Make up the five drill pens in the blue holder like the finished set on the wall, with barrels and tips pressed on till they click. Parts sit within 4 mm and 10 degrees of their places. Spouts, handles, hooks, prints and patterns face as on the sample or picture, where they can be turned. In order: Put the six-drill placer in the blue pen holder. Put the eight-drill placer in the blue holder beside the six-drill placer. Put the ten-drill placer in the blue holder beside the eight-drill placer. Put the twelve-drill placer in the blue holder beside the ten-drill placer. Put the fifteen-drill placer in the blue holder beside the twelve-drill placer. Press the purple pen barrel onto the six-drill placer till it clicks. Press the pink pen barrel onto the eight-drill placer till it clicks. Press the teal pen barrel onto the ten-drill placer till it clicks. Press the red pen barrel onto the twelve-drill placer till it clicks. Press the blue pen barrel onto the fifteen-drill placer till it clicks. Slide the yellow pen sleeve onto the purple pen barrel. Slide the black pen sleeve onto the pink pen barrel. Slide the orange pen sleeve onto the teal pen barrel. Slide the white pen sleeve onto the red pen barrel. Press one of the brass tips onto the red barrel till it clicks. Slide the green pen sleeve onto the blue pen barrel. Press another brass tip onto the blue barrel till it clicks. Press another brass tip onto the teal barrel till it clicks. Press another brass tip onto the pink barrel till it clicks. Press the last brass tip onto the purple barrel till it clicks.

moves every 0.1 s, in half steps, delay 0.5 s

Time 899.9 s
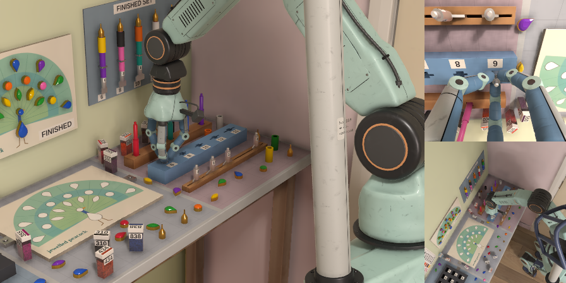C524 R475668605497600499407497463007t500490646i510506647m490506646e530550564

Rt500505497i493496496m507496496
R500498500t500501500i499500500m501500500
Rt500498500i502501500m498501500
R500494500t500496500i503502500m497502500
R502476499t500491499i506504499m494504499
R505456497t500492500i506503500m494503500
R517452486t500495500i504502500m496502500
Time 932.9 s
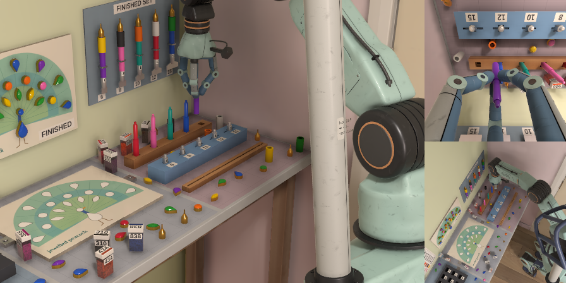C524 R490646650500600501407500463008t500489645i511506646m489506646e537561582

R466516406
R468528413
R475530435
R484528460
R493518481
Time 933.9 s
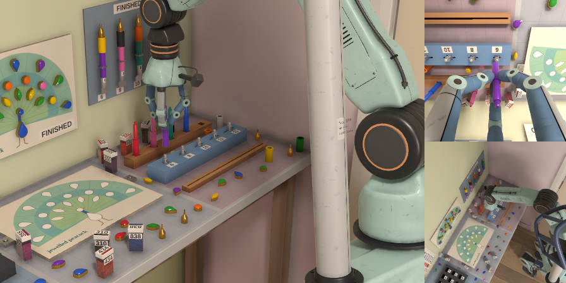C524 R475648605500600500407501463008t500489645i511506646m489506646e536543559

R502518503
R500512500498500501500
R499510498
R500510500
R500514500
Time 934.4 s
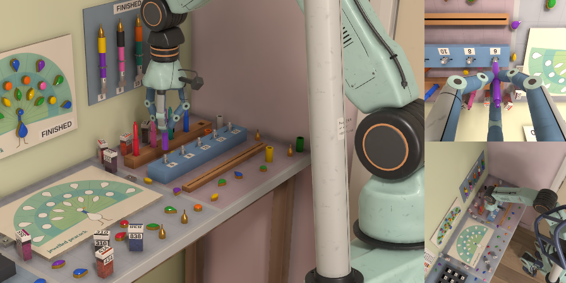C524 R475650605499600499407499463008t500489645i511506646m489506646e536544560

R500522500
R500528500
R500530500
R500524500
hold
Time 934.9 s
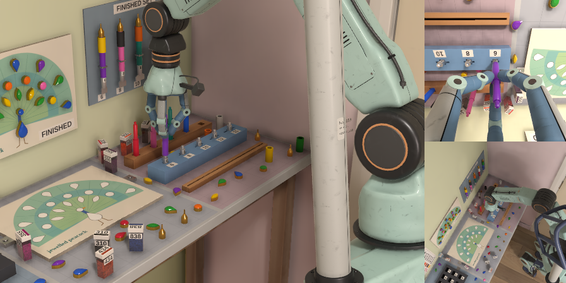C524 R475653605499600497407498463008t500489645i511506646m489506646e535545561

R500510500
R500500500
R500500500
hold
hold
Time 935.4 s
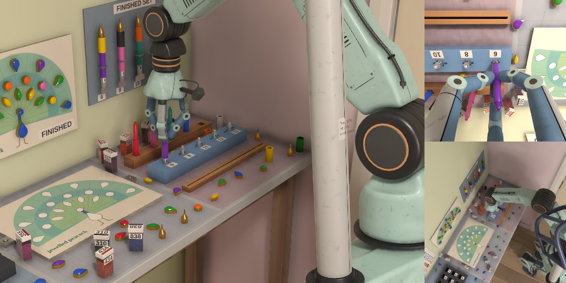C524 R475655606498600498407497463008t500490645i511507645m489507645e534546562

R500500500t500506497i491494495m509495495
Rt500501500i499500500m501500500
R500498500t500498500i502501500m498501500
R499492498t500496500i503502500m497502500
R500468500t500492500i505503500m495503500
R500442500t500492500i505503500m494503500
R501430502t500495501i503502501m496502501
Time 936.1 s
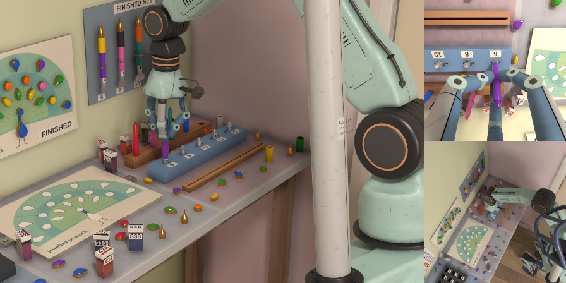C524 R475655606499600497407498463009t500489645i512507646m489507646e534546562

R498434508t500498501
R490446528t500499501
R483464551502500499500
R475494573
R470522583502500499500
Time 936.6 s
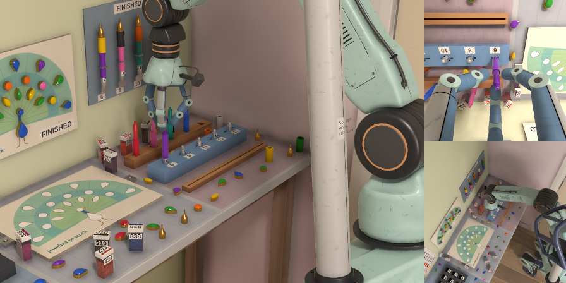C524 R475646605498600498407498463024t500481646i517510646m483510646e536543560

R471548578503500498500
R477564565
R485570540
R494572520
R497574507
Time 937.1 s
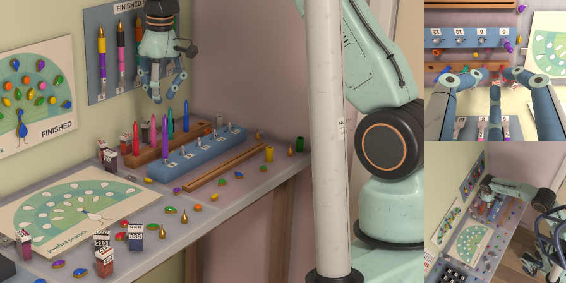C524 R471637618499600498407499463026t500479647i518511647m482511647e535546563

R500574500
R500552500
R500528500
hold
R500502500
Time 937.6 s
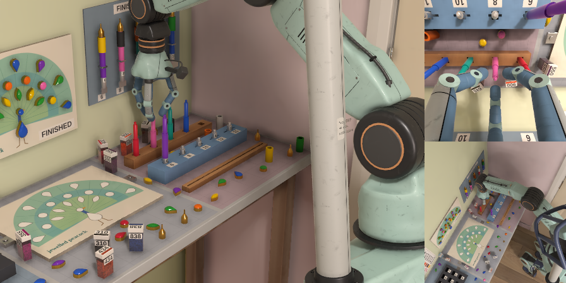C524 R466655631500600499407500463026t500479647i518511647m482511647e526562574

hold
hold
Rt500505500i495497500m504497500
hold
Rt500506500i495497500m505497500
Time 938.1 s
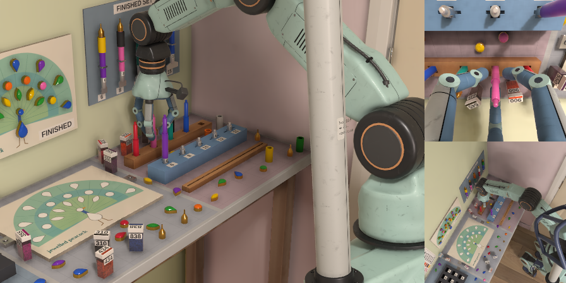C524 R466665631500600500407500463026t500479647i518511647m482511647e524566576

Rt500505500i495497500m505497500
Rt500505500i495497500m505497500
Rt500506500i495497500m505497500
Rt500504498i495497497m505497497
Rt500509494i488493491m512493492
Rt500514491i481489486m519490487
Rt500515491m519490487
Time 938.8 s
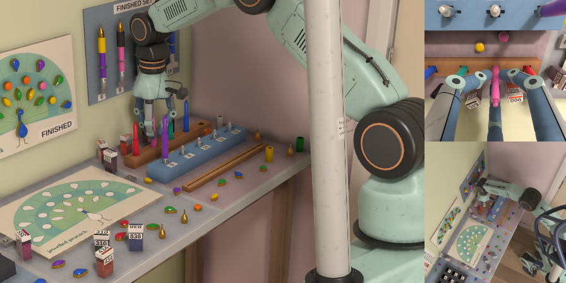C524 R466665631500600500407500463012t500486647i512507647m487507647e524566576

R500484500t500514492i481489488
R500458500
R506436494
R516424488
R531424475
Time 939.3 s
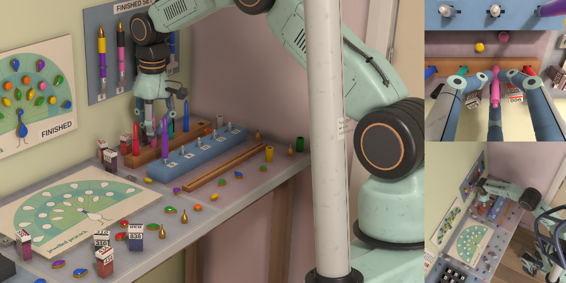C524 R466665631500600500407500463008t500488646i511506646m489506646e524566576

R547440463
R557464456
R557492456
R549516461
R533530474
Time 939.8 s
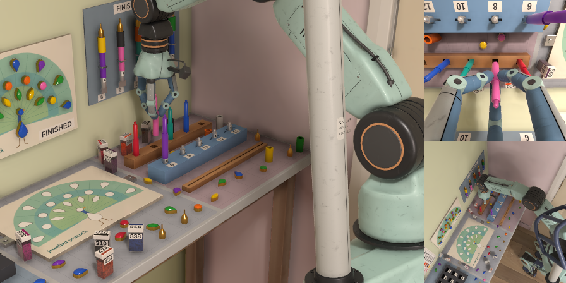C524 R469650629500600500407500463008t500489646i511506646m489506646e527559573

R517526486
R506514494
hold
R500500500
hold
